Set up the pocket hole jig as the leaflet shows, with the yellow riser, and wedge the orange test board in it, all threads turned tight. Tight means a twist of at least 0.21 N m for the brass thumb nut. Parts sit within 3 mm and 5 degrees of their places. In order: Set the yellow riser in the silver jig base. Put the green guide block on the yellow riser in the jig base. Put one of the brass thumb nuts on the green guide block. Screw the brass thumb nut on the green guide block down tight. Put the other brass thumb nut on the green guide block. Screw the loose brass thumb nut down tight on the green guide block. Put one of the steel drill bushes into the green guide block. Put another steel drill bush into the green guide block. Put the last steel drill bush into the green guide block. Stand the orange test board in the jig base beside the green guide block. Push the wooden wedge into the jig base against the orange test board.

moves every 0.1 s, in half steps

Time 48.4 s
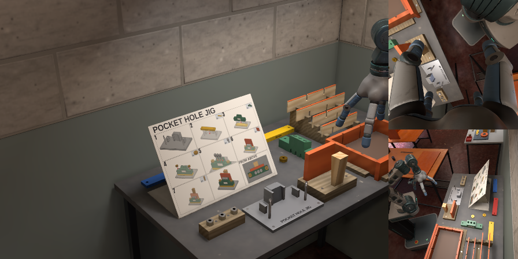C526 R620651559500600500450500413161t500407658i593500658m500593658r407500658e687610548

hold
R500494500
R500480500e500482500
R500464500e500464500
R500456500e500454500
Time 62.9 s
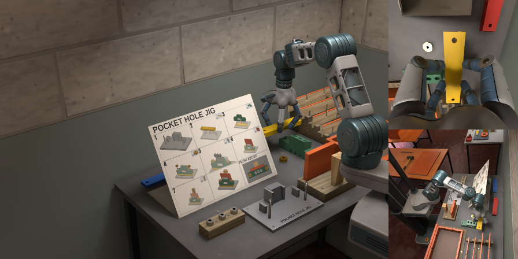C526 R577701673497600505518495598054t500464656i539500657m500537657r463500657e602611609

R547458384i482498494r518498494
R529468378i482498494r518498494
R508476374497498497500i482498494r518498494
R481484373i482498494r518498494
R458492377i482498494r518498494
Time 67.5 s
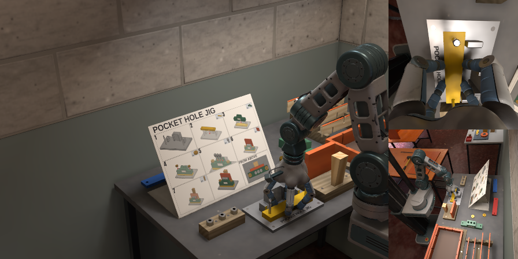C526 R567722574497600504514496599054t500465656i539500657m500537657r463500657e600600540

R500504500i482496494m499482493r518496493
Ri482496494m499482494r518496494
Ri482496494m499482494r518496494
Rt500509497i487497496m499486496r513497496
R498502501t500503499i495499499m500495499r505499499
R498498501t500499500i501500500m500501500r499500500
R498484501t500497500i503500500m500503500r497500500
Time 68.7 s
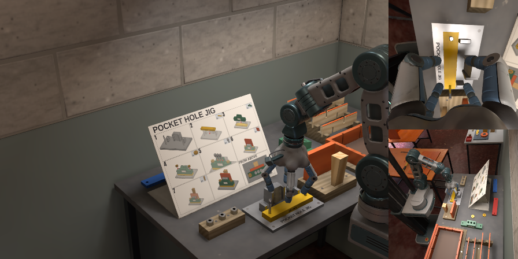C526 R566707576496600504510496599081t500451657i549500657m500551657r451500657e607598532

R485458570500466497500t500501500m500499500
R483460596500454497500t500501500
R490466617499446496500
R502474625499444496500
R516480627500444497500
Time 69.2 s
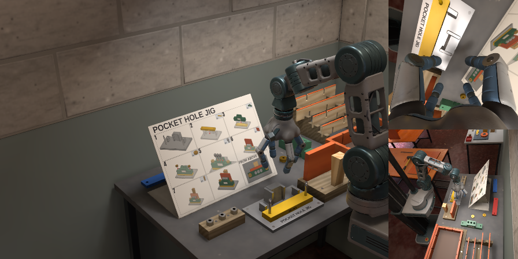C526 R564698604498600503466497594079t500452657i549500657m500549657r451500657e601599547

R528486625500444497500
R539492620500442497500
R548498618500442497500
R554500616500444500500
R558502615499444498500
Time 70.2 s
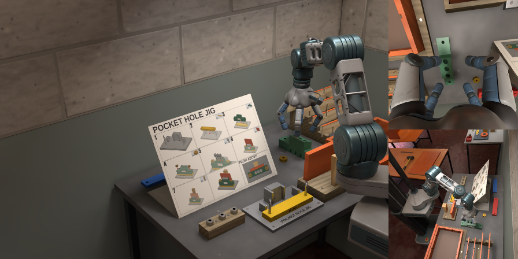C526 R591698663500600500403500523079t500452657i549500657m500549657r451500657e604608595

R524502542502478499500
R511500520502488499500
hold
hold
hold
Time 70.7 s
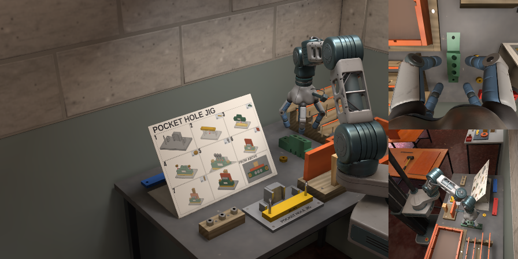C526 R593698667500600500401500516079t500452657i549500657m500549657r451500657e605610599

hold
R500516500
R500536500e495516509
R500550500498500501500e496520511
R500556500
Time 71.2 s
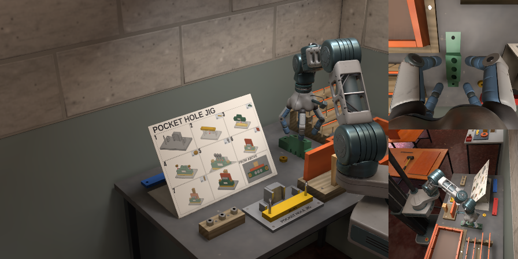C526 R593706667500600500401500516079t500452657i549500657m500549657r451500657e604612601

R500556500
R500554500
R499546498
R500538497
R502522499
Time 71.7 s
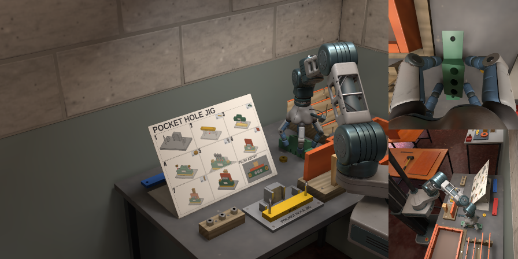C526 R593719666500600499401500516079t500452657i549500657m500549657r451500657e604616605

hold
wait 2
Rt500512500i489500500m500489500r511500500
hold
Rt500511500i489500500m500489500r511500500
Rt500499500i496500500m500496500r504500500
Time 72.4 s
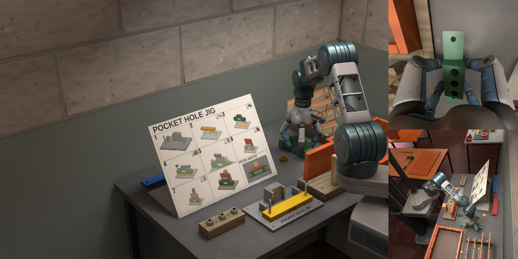C526 R593719666500600500401500516060t500461658i540500657m500540657r460500657e604617606

Rt500503499i496500499m500496499r503500499
Rt500510497i487500496m500487496r512500497
Rt500517494i478500492m500478492r521500492
Rt500518494i476500491m500476491r524500491
R497492500
R499478498500502500500r522500492
R490462485501510502500
R476454458503524500500t500516494
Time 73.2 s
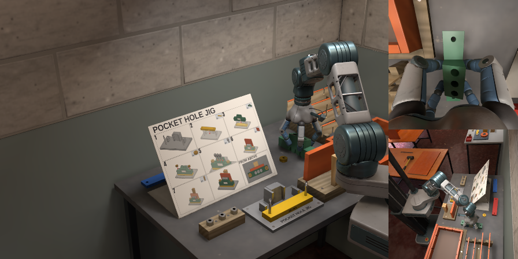C526 R593716665499600500402500519056t500463657i538500657m500538657r463500657e604615603

R457448429500538500500
R444450406499548498500
R441454396500554500500
R440458389500556500500
R443460386500556500500
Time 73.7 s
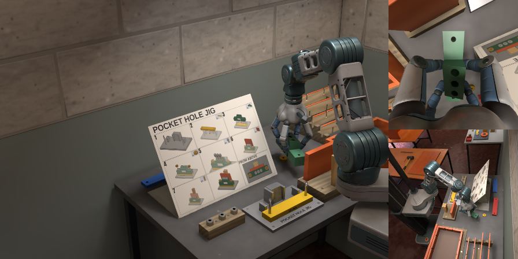C526 R578705641500600501419499558056t500463657i538500657m500538657r463500657e599606580

R447462385498556501500
R452466384498554501500
R455470382497554500500
R462474378497554500500
R470474375500554500500
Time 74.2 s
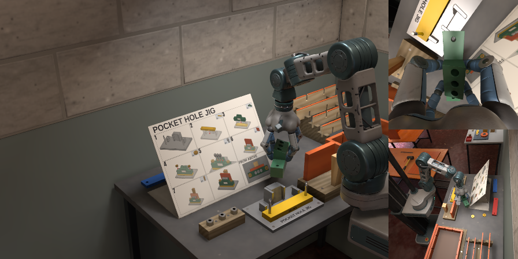C526 R566697610500600500457499591056t500463657i538500657m500538657r463500657e600600555

R481476373500556500500
R494478373498558501500
R508484384498558501500
R518492402498552501500
R518502434497538500500
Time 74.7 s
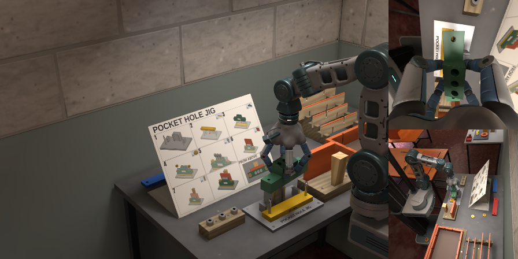C526 R565694579499600501507499600056t500463657i538500657m500538657r463500657e610597531

R512512467497520500500
R505514491
R502506499
hold
hold
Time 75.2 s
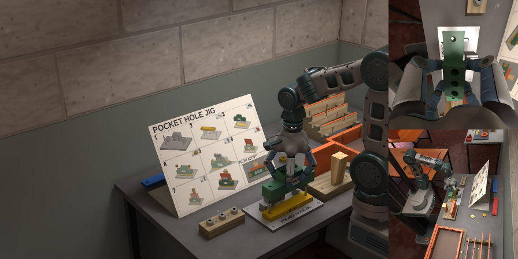C526 R566697574499600500516500599056t500463657i538500657m500538657r463500657e612597529

R503498500501500504500t500515495i476500491m501477491
R506502498502498506500
R507508496502498506500m501477491
R506512498501500507500m501477491
R503514500m501477491
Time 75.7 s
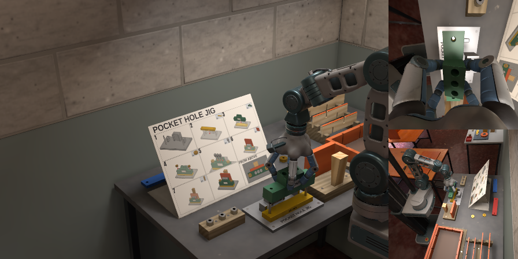C526 R567700574495600501516500599056t500463657i538500657m500538657r463500657e613597528

R503512500m501477491
R503514500m501477491
R503514500m502477491
R500510500500500497500m502477491
R498506501501500494500m502477491
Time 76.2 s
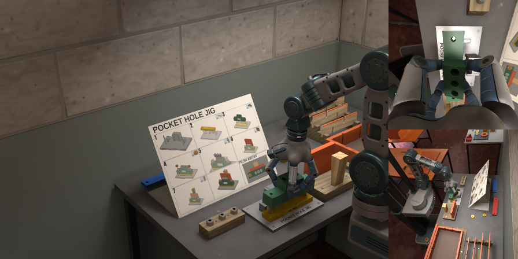C526 R567704574495600501516500599056t500463657i538500657m500538657r463500657e611597530

R498500501499500496500m502477491
Rm502477491
Rm502477491
Rm502477491
Rm502477491
Rm502477491
R503496500m502477491
Rm502477491
Rm502477491
Rm502477491
Rm502477491
Rm502477491
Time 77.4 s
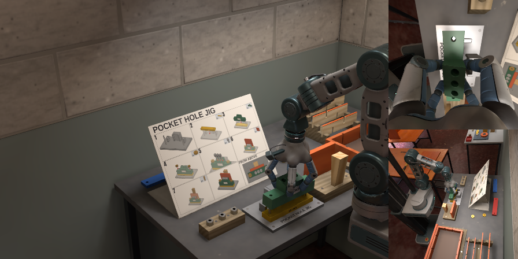C526 R567705574497600501515500599056t500463657i538500657m500538657r463500657e610597531

R501500502500500497500m502477491
R498508501499500496500m502477491
R498518501499500496500m502477491
R500526503500500497500m502477492
R500526503m502477491e480508511
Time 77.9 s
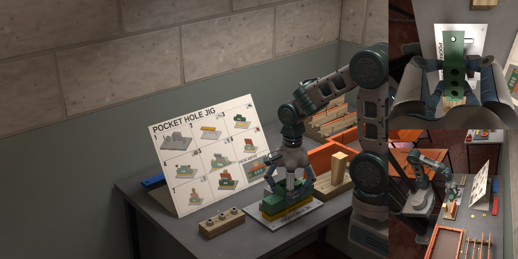C526 R567710574500600500516500599056t500463657i538500657m500538657r463500657e606598534

R501518502m503477492e486508509
R501508502m503477492e494504505
Rt500514495m503477491e498502501
Rm503477492
Rm503477492
Rm503477492
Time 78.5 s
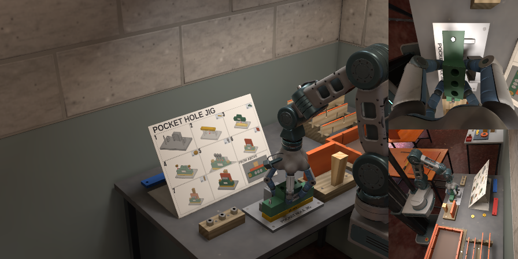C526 R567712574499600501516499599056t500463657i538500657m500538657r463500657e605598535

R500504500t500507498i488500496m501488496r511500496
R500502500t500501500i501500500m500500499r501500500
R501492502t500498500i502500500m500502500r498500500
R501476502t500496500i504500500m500504500r496500500
R500458500t500494500i505500500m500505500r494500500
R500446500t500494500i506500500m500506500r494500500
R497450513499494498500i503500500m500503500
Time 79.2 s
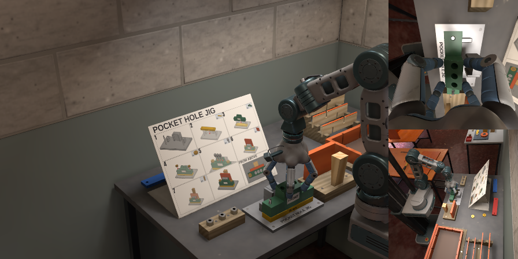C526 R567704574499600501516499599069t500456657i544500657m500544657r456500657e609597531

R497460534499484498500t500498500r498500500
R495468563500472500500
R495470592500458500500
R497476613499448498500
R500486627499444498500
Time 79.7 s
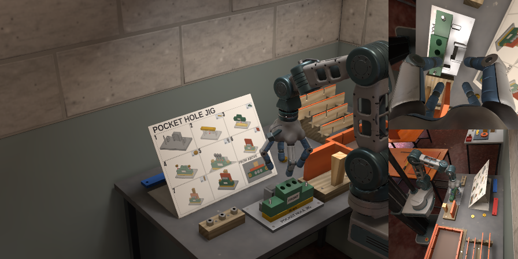C526 R566695593500600500486500599072t500454657i545500657m500545657r454500657e605598541

R510498629500442500500
R522510627500442500500
R532520624501442502500e481522593
R539528620501440502500
R540538615503436500500
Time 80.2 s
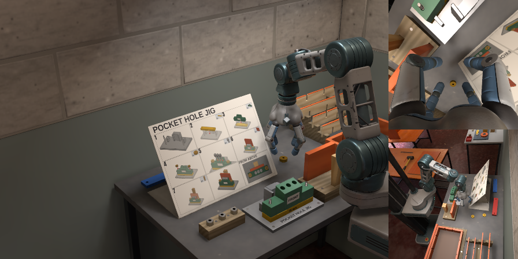C526 R572698626500600499437500578072t500454657i545500657m500545657r454500657e599602567

R531548614503432500500
R520554603502432499500
R506552586502436499500
R497544562503452500500
R495532535501470502500
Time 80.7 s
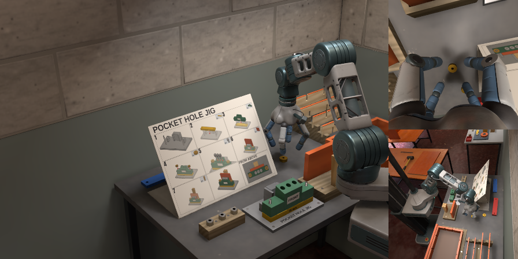C526 R577711651501600500405501532072t500454657i545500657m500545657r454500657e596611591

R497518515501486502500
hold
hold
R499500498
hold
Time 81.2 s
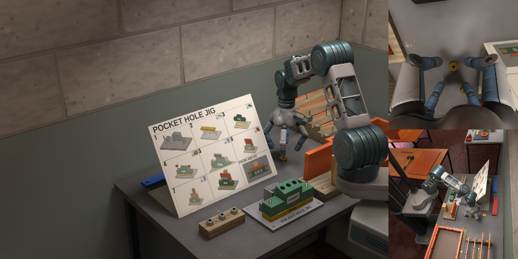C526 R576713653500600500403500526072t500454657i545500657m500545657r454500657e596612594

hold
hold
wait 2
R499514498500498500500t500511500i489500500m500489500r511500500
R497530500
R498540501t500511500i489500500m500489500r511500500
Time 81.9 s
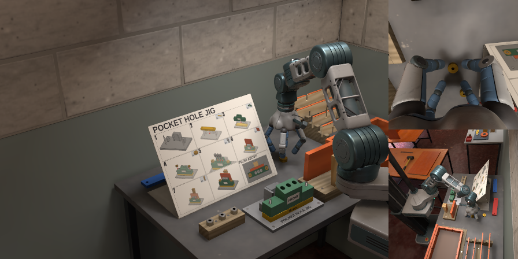C526 R576718653500600500403500525054t500464657i537500657m500537657r463500657e596614595

R500542500t500502499i496500499m500497499r503500499
R502536499t500507498i489500497m500489497r511500497
R500528500t500502500i497500500m500498500r502500500
R500516500t500507498i490500497m500490497r510500497
R500506500t500498502i503500502m500503502r497500502
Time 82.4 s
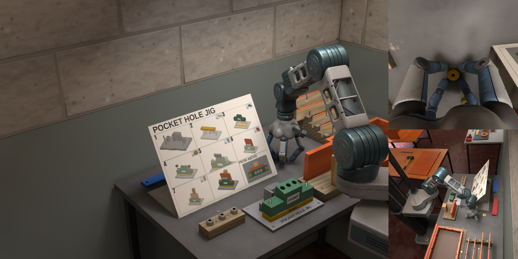C526 R576725653500600500403500525038t500471656i527500655m500528655r472500655e595617598

Rt500502500i496500499m500496499r504500499
Rt500497501i505500502m500505502r495500502
Rt500504501i497500502m500498502r502500502
Rt500510501i492500502m500492502r508500502
Rm500490501r510500501
Rt500503499i495500499m500496499r504500499
Rt500505497i491500495m500492496r508500496
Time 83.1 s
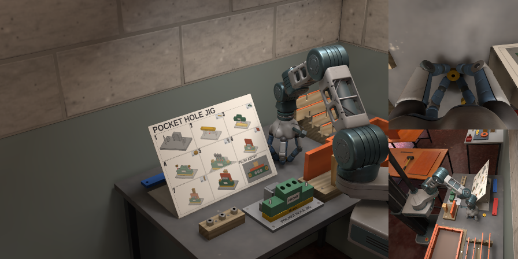C526 R576725653500600500403500525027t500477658i523500658m500523658r477500658e595617598

Rt500508495i486500492m500486493r514500493
R500498500t500509496i485500493m500485493r515500493
R502484499
R503466495500496500500i486500493m500486493r515500493
R514446476500482500500i485500493
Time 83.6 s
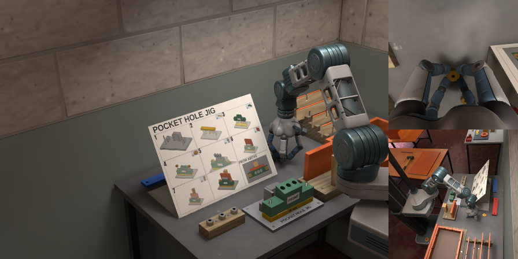C526 R576722653500600500403500524024t500478656i521500657m500522657r478500657e595615596

R522432454500466500500t500509496i484500492m500485492r516500492
R516426428499450498500
R500428409499438498500
R480438397499430498500
R468446392499428498500
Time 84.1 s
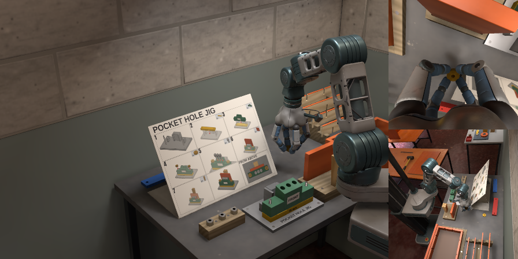C526 R577704633500600501403500477024t500478656i521500657m500521656r478500657e600603574

R466456393499426498500
R472466394497426500500e512484405
R488476394497428500500
R505486395499428498500
R522496401499428498500
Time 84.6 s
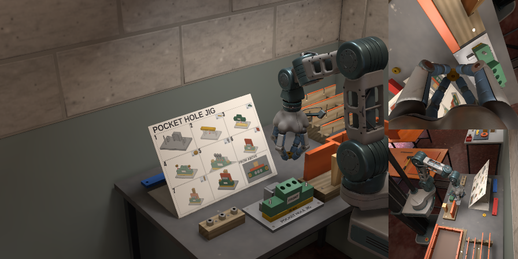C526 R572696605500600501438501422024t500478656i521500657m500521656r478500657e604598549

R536506406497430500500
R545516416498438501500
R543524433500450500500
R528530462499470498500
R513528484499486498500
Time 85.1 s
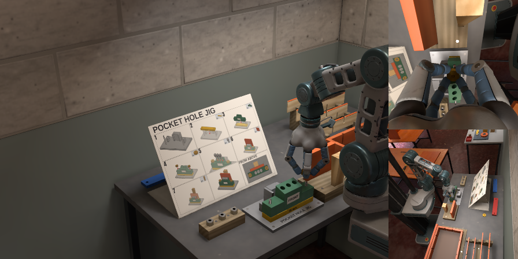C526 R582700586500600500483500402024t500478656i521500657m500521656r478500657e613597532

R503518497
hold
R500500500
hold
hold
R501502502500498500500
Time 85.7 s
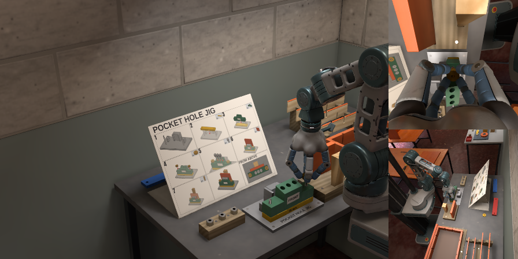C526 R583703585500600500485500401024t500478656i521500657m500521656r478500657e612597533

R501504502500494500500
R501508502500492500500
R501510502500492500500
R500514500500494500500
R500516500
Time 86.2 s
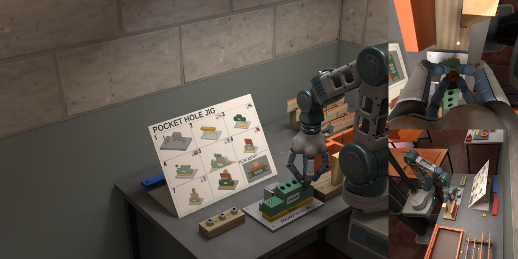C526 R583705585500600500491500400024t500478656i521500657m500521656r478500657e611597535

R500516500i484499492m500485493r516499492
R501512502500506500500e487502506
R501508502500534500500e489504499
R501502502500558500500i484499492r516499492e496506495
R501502502500544500500i484499492r516499492
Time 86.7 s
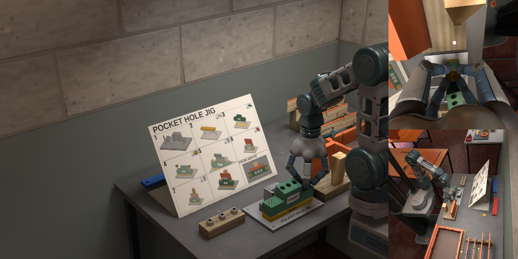C526 R583708585500600499470499405024t500479656i521500657m500522656r478500656e609597536

R501502502502518499500t500508497i484499492r516499492
Ri484499492r516499492
R501502502500502500500i484499492r516499492
Ri484499493r516499492
Ri484499492r516499492
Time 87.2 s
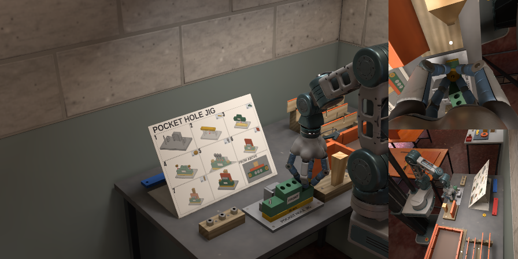C526 R583708585500600500462500407024t500479656i521500657m500522656r478500656e609598536

Rt500506497i488499494m500488494r512499494
Rt500502499i496500498m500496498r504500498
R501500502500496500500t500499500i501500500m500501500r499500500
R500494503500474500500t500497500i503500500m500503500r497500500
R498486501500456500500t500496500i504500500m500503500r497500500
R500472500500466500500
R500466500
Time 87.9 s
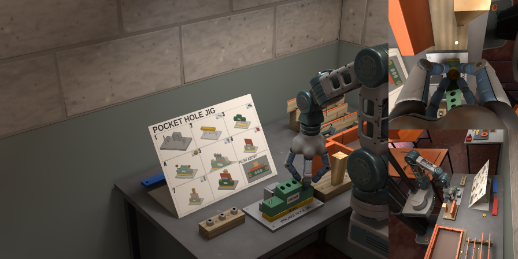C526 R583705586500600500483500401032t500475656i525500657m500526657r475500657e610597534

R500476500t500498500i502500500m500502500r498500500
Rt500498501i502500501
R500500500m500502501r498500501
Ri502500501
Ri501500500
Rt500499500r499500500
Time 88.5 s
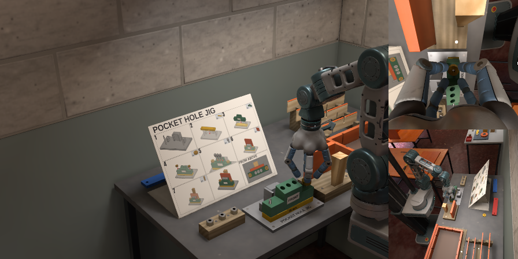C526 R583702585500600500484500401037t500472657i528500658m500528658r472500658e611597532

R500498500500492500500t500511500i489500500m500488500r512500500
R500494500500482500500t500504498i492500497m500492497r508500497
R500492500500474500500t500503500i496500500m500496500r504500500
R501496502500470500500t500504500i495500500m500495500r505500500
R501498502500470500500t500502501i498500501m500498501r502500501
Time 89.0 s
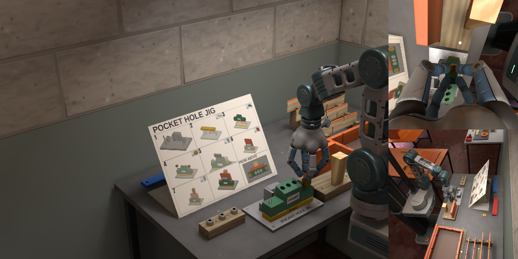C526 R583701585500600500504500400021t500479657i520500657m500520657r480500657e611597532

R500500500500470500500t500504500i496500500m500496500r504500500
R500500500500470500500t500503499i494500498m500494498r505500498
R500500500500470500500t500511495i484500492m500484492r516500492
R500504500500478500500t500502499i496500498m500496498r504500498
R500510500500490500500t500506497i490500495m500490495r510500495
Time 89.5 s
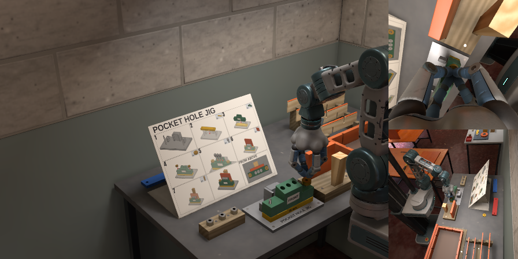C526 R583701585500600500527500404007t500486655i511500654m500512655r488500654e611597532

R500514500t500496502i504500502m500503502r496500502
R500518500t500502499i496500498m500495498r504500498
R500518500500526500500t500497501i502500501m500501500r498500501
R500514500500574500500t500503499i494500498m500494497r506500498
R500508500500610500500t500506497i488500494m500488493r511500494
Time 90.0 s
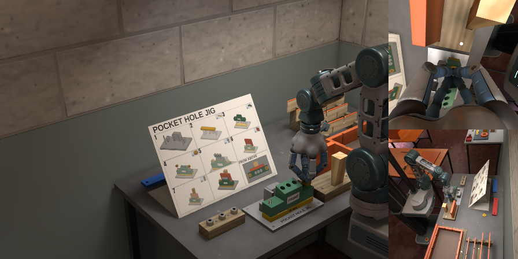C526 R583704586500600500493500400006t500486655i511500655m500512655r489500654e610597534

R500510500500622500500t500507497i487500493m500487493r512500493
R500508500500624500500t500505497i490500494m500489494r510500494
R500508500500624500500t500504498i491500495r509500495
R500508500500624500500i492500495m500490495
R500508500499624498500r508500496
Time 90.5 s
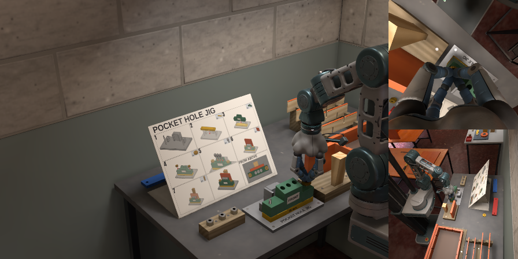C526 R583705585500600500407500463004t500488654i510500654m500511654r490500654e610597534

R498508501499624498500t500503499i492500496m500491496
R498508501500624500500
R498508501500624500500
R500508503500622500500
R500508503500622500500t500496503i507500503m500506503r493500503
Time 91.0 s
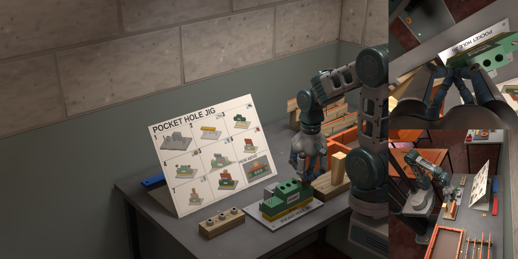C526 R583705585500600500419500558004t500488654i510500654m500510654r490500654e610597534

R501508502500624500500t500497502i501500501m500501501r498500501
R501508502500624500500t500501500i496500498m500496498r504500498
R500510500499624498500t500503498i492500496m500492496r508500496
R500510500500624500500t500502499
R500510500500624500500i494500497m500493497r506500497
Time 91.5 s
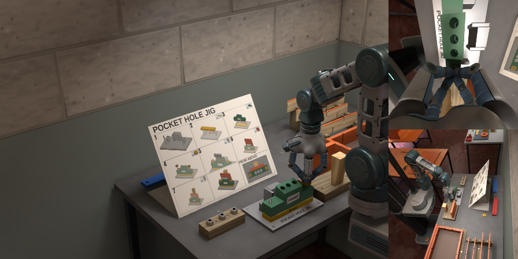C526 R583705585500600500528500596005t500487654i510500654m500511654r490500654e610597534

R500508500500624500500i494500497r506500497
R500508500500624500500t500502499i493500497m500493497r507500497
R500508500500624500500
R500508500500624500500
R500508500500624500500i494500497
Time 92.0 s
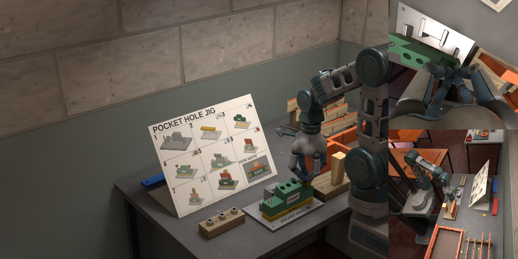C526 R583705585500600500599500516005t500487654i510500654m500511654r490500654e610597534

R500508500500624500500r506500497
R498508501500624500500m500494497
R498506501500624500500i495500497r505500497
R498506501500596500500
R500506500500548500500t500501500
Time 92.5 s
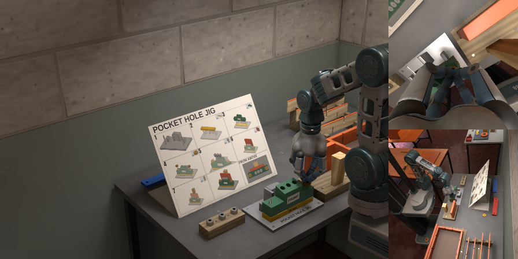C526 R583705585500600500569500428005t500487654i510500654m500511654r490500654e610597534

R500506500500514500500
Rt500502499i494500497r506500497
hold
R500502500500474500500
R500494500500426500500
